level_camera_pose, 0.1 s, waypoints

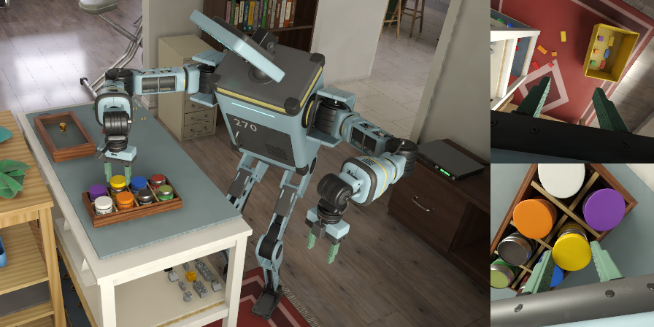R -322 976 1392, 0 100 -1, -98 1 19, 52. L 300 955 1089, 0 100 1, 68 1 -74, 62. Base. Camera 1072, 5 53 84, 100 -9 0
R420744598500600499402501519052 L575739522500600501568501426062 B500500500

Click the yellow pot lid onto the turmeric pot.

R419747598501600499402501519042 L575739522500600500567501426062
